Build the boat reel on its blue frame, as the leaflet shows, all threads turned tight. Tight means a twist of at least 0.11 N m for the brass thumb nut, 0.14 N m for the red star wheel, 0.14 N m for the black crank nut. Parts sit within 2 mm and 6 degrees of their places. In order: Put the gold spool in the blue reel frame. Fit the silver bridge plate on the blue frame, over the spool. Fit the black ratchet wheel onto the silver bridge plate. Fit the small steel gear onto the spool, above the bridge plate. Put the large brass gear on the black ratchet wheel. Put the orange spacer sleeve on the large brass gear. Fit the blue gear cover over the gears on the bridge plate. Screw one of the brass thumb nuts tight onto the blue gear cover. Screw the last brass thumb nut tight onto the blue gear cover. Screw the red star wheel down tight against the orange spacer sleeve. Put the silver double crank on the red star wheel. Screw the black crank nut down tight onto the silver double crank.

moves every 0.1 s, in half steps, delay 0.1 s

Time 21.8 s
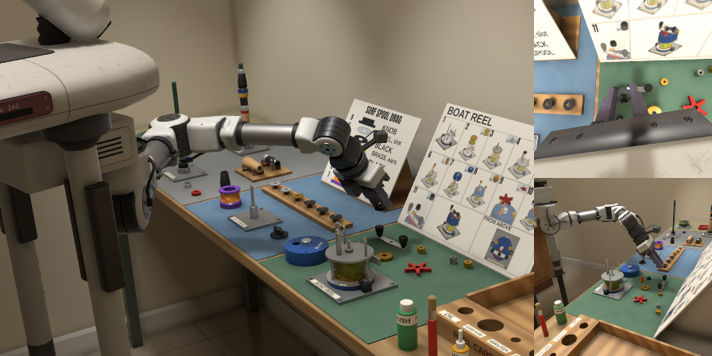C519 R552666679546581536563499422024e441622691

R447454402499492503500
R446458401499492503500
R445460399500492500500
R445464397500492500500
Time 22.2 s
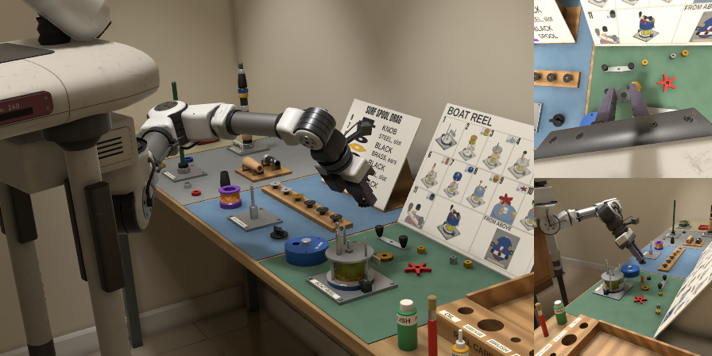C519 R541657660544581539567499425024e442615690

R445468397500492500500
R448476404498494501500e543458478
R454484417498494501500e535436472
R467502440e527448475
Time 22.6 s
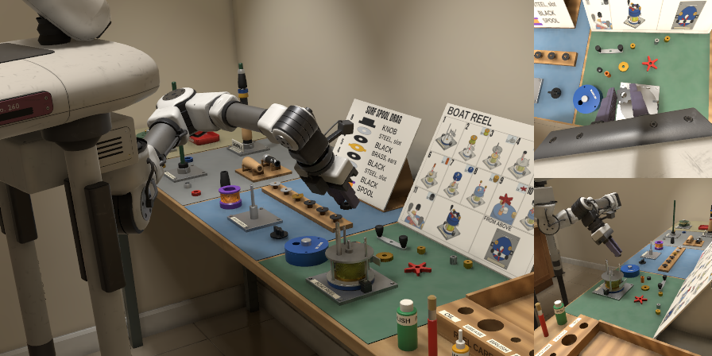C519 R530650640542581541570499429024e449607687

R482518464e520474484
R492520484498498501500e511498496
Re506500498
hold
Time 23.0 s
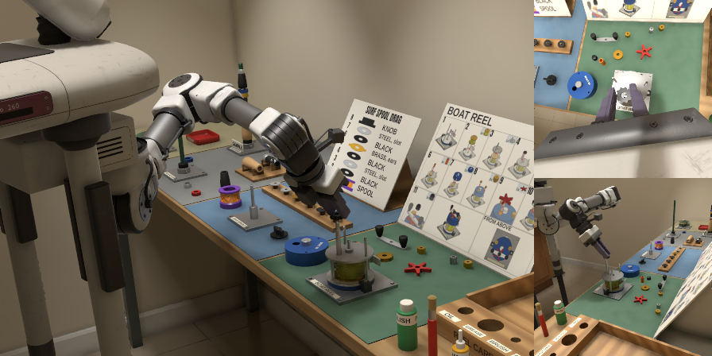C519 R525652632541581541572499431024e453601684

hold
hold
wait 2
R502512499503500501500
R502522499
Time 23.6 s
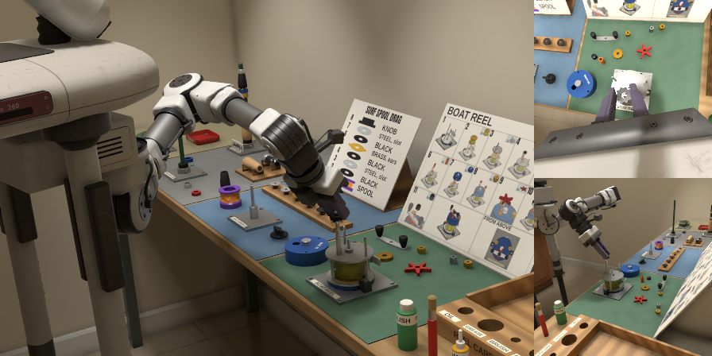C519 R525653632540581542572499431024e454601684

R502528499
R500524500
R500520500
R500520500
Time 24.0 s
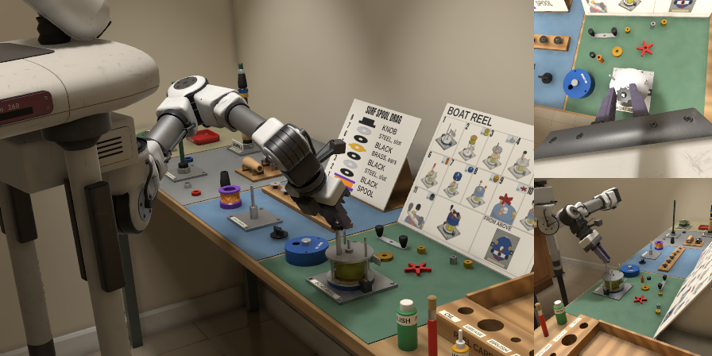C519 R525657632540581542572500431024e455602684

R500532500
R500544500
R500550500
R500550500
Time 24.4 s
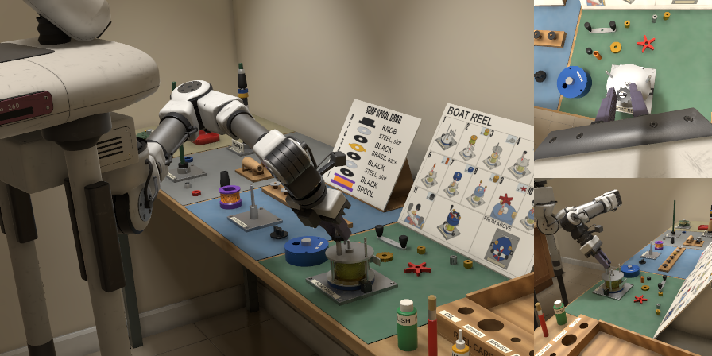C519 R525665632540581542572500431024e457606684

R500540500500502500500
R500526500
R500512500
hold
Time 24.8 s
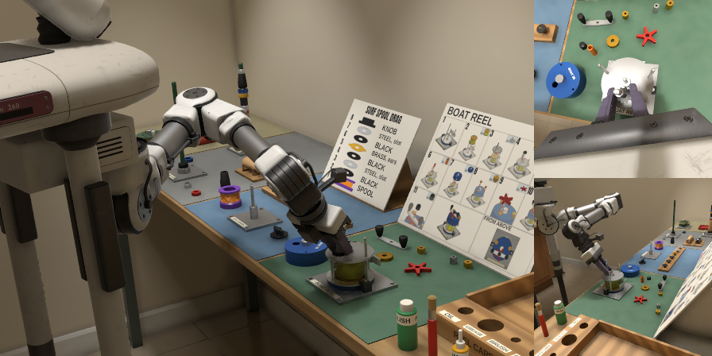C519 R525671632541581542572500430024e458608684

R500502500
hold
hold
R500502500498500501512
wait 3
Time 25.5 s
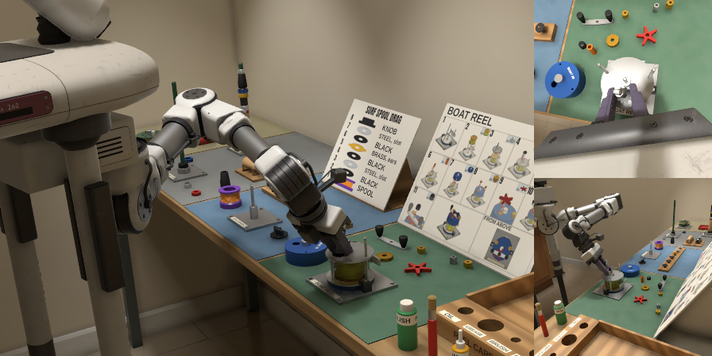C519 R525671632541581542572500430024e457609684

hold
hold
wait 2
R500474500
R500444500
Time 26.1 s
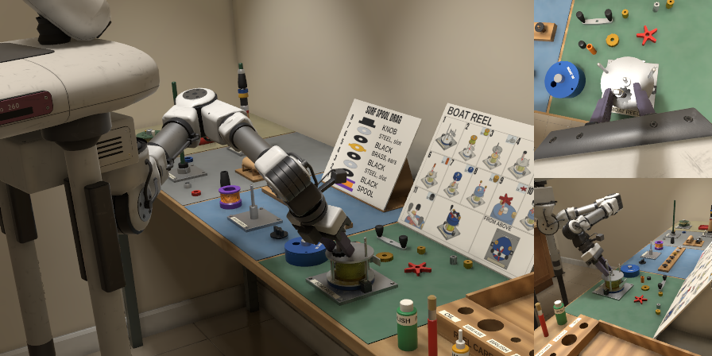C519 R525671632540582541572500430036e457609684

R500414500
R503404501500500500496
R519428506502508499500
R541464513502520499500
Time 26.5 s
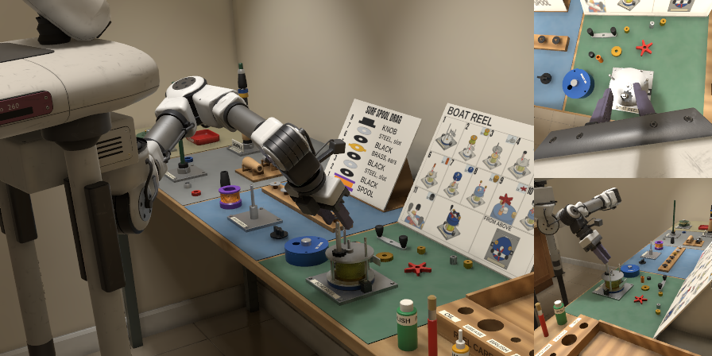C519 R526654632541581541572499430036e454602684

R563500519500530500500
R577518523500536500500
R583530523500540500500
R583536523502542499500
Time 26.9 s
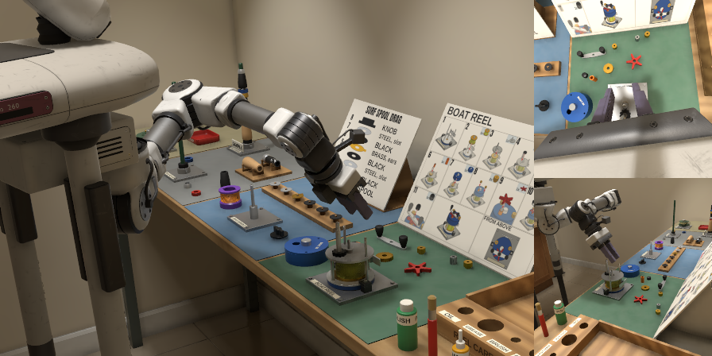C519 R538654635548581532555500417032e452604685

R581538523500544500500
R581538523499544498500
R581540523499542498500
R580542521499542498500
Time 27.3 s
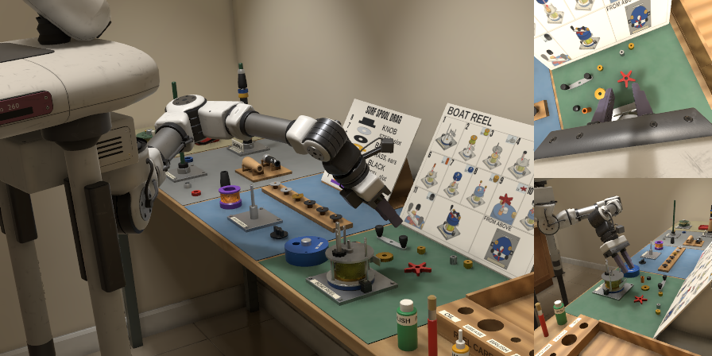C519 R557662640557581515526500403032e452615687

R580542520500542500500
R578544520500544500500
R577546518499544498500
R573550520499542498500
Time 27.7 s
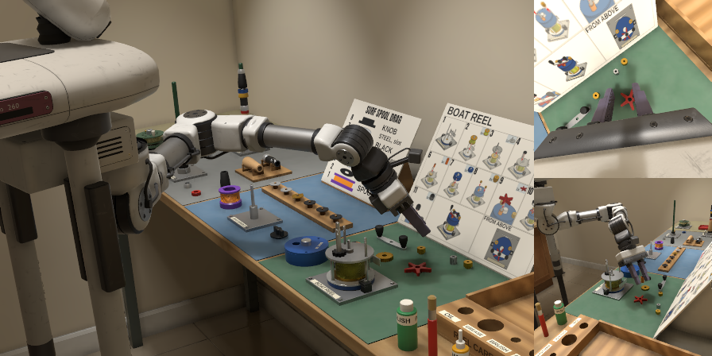C519 R570669644559581500500499400032e456621687

R570550517499542498500
R563550515500538500500
R545548511500530500500
R525542505500518500500
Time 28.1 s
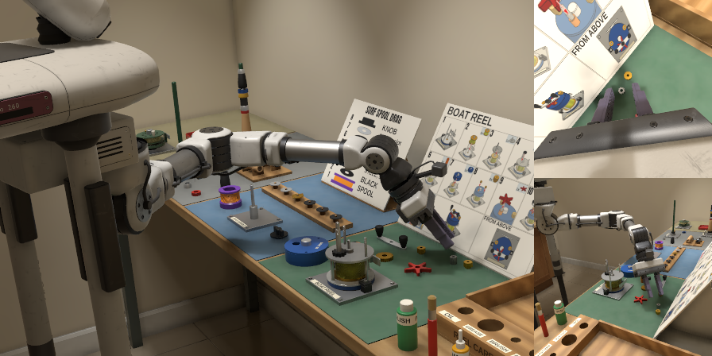C519 R585680648557580482472499404032e465631683

R507528502500508500500
R502512499
hold
hold
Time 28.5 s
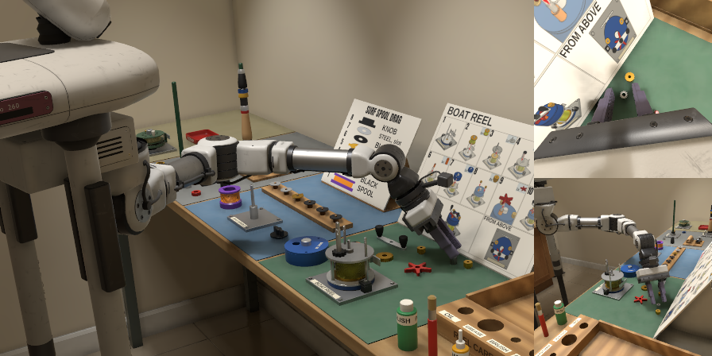C519 R586683648556580480468499405032e466634683

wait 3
R501506502
R501514502
R501520502
R502518499
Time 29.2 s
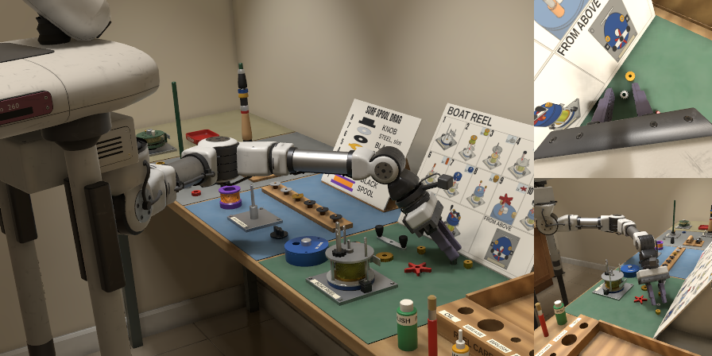C519 R586685648556580480469499405032e466635682

hold
R500504500
hold
R500500500500502500478
R500500500
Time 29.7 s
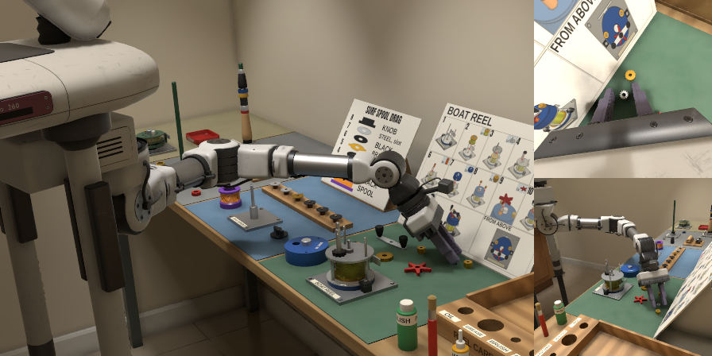C519 R586687648556580480469499405032e466636682

hold
hold
hold
hold
